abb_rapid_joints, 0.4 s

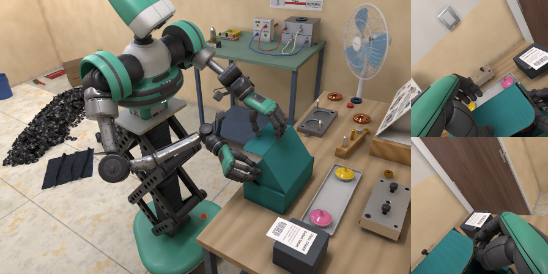R joints 33 29 -57 111 -33 -81 152, 564 -92 988, 88 34 -34, 38 -92 4, 0, tips 16 37 124, 22 52 125, 5 51 123, -12 49 121, -27 50 110. L joints 56 11 -48 104 9 -98 50, 549 -1 1069, 23 1 -97, -97 -2 -23, 54, tips 15 -12 124, 21 -81 126, 4 -81 125, -13 -82 122, -28 -84 109. Torso joints 301. Base. Camera 966 -758 1651, -56 62 -56, 78 62 -9
T_ROB_R: MoveAbsJ [33.4,29.0,-57.2,110.9,-32.6,-81.3,152.4], vmax, fine, tool0;
T_ROB_R: g_MoveTo 0.0;
T_ROB_R: Set_thumb [15.7,36.9,124.0];
T_ROB_R: Set_index [22.4,51.8,125.4];
T_ROB_R: Set_middle [4.7,51.1,123.1];
T_ROB_R: Set_ring [-12.4,48.8,120.9];
T_ROB_R: Set_little [-27.1,49.6,109.5];
T_ROB_L: MoveAbsJ [56.3,11.5,-47.8,104.3,8.6,-97.8,50.2], vmax, fine, tool0;
T_ROB_L: g_MoveTo 54.2;
T_ROB_L: Set_thumb [14.8,-12.1,124.3];
T_ROB_L: Set_index [20.9,-81.5,125.6];
T_ROB_L: Set_middle [3.8,-81.2,125.0];
T_ROB_L: Set_ring [-12.6,-81.7,121.8];
T_ROB_L: Set_little [-27.6,-83.8,109.2];
Set_torso [301.1];
Set_base [0.0,0.0,0.0];

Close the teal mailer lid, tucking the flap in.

T_ROB_R: MoveAbsJ [33.5,28.9,-57.3,110.4,-32.2,-81.1,152.0], vmax, fine, tool0;
T_ROB_R: Set_thumb [12.7,48.1,120.0];
T_ROB_R: Set_index [20.5,42.0,121.7];
T_ROB_R: Set_middle [3.9,50.6,123.4];
T_ROB_R: Set_ring [-12.4,48.6,120.8];
T_ROB_R: Set_little [-27.2,49.6,109.5];
T_ROB_L: MoveAbsJ [54.7,12.2,-48.5,104.5,7.6,-96.1,50.7], vmax, fine, tool0;
T_ROB_L: g_MoveTo 54.4;
T_ROB_L: Set_thumb [14.6,-11.4,124.2];
T_ROB_L: Set_index [20.7,-82.1,125.0];
T_ROB_L: Set_ring [-12.9,-81.6,121.7];
T_ROB_L: Set_little [-27.9,-84.1,108.8];
Set_base [0.1,0.1,0.0];
